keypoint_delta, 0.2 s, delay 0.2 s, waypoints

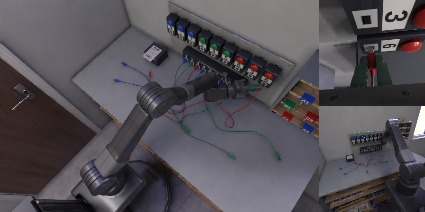R 369 891 497, 100 0 7, 0 -100 -1, 13. Base. Camera 1145, -11 90 43, 99 12 0

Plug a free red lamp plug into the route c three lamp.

R512499515500488500500514500 B500500500
